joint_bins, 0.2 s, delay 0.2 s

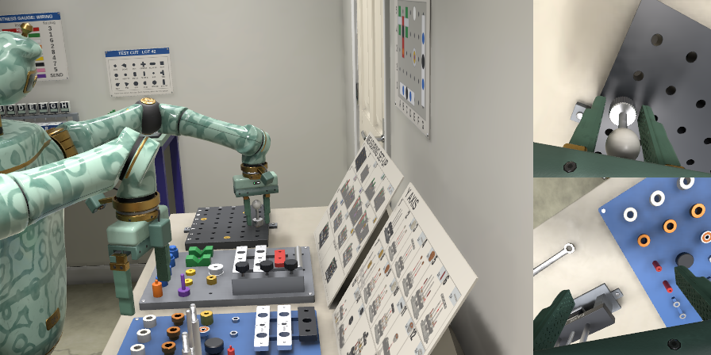R joints 124 53 -100 114 144 -114 107, 447 -239 167, -1 0 -100, 17 99 0, 110. L joints 119 68 -123 83 125 -89 146, 503 492 22, 0 0 -100, -95 -31 0, 37. Torso joints 270. Base. Camera 785 -1147 599, -15 95 -27, 99 14 -6

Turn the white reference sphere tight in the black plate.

128 128 128 128 128 128 128 255 127 128 129 127 128 128 125 0 128 128 128 128
